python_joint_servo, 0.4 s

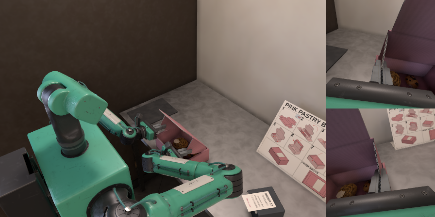R joints 74 0 -114 106 -2 -109 117, 536 88 129, 97 -4 -24, -5 -100 -4, 2. L joints 60 69 -104 130 -33 -68 111, 539 309 129, 98 1 -22, 1 -100 1, 2. Torso joints 658. Base. Camera -16 -638 1083, 41 68 -61, 83 -55 -7
right.servo_j([1.290, 0.005, -1.995, 1.856, -0.028, -1.908, 2.036])
right.gripper.move(0.002)
left.servo_j([1.052, 1.207, -1.823, 2.275, -0.581, -1.183, 1.936])
left.gripper.move(0.002)
torso.move(0.658)
base.move(0.000, 0.000, 0.000)

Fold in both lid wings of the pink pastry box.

right.servo_j([1.277, -0.013, -2.041, 1.830, -0.081, -1.942, 2.047])
right.gripper.move(0.000)
left.servo_j([1.016, 1.200, -1.829, 2.256, -0.674, -1.202, 1.983])
left.gripper.move(0.000)
